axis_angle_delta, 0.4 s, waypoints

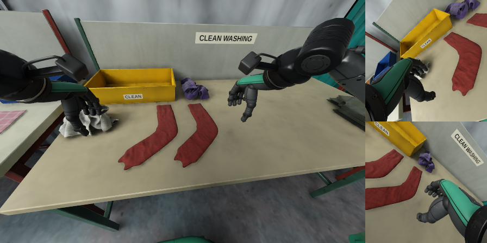R 459 -241 1001, 0 0 -100, 100 0 0, 65, tips 15 7 124, 21 87 125, 4 87 125, -12 87 122, -28 90 109. L 457 194 1001, 0 0 -100, -100 1 0, 65, tips 15 -7 124, 21 -87 125, 4 -87 125, -13 -87 122, -28 -89 109. Base. Head -9 32. Camera 176 -12 1234, 72 -13 -68, -15 -99 3

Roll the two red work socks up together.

right position: -0.1 -0.2 0.0; rotation: 0.98 -0.21 0.03 0.1; gripper: 6.5; thumb: 0.0 0.0 0.0; index: 0.0 0.0 0.0; middle: 0.0 0.1 0.0; ring: 0.0 0.0 0.0; little: 0.0 0.0 0.0
left position: 0.0 -0.1 0.1; rotation: 0.96 -0.27 0.01 0.1; gripper: 6.4; thumb: 0.0 0.0 0.0; index: 0.0 0.0 0.0; middle: 0.0 0.0 0.0; ring: 0.0 0.0 0.0; little: 0.0 0.0 0.0
base: 0.8 4.1 -0.8
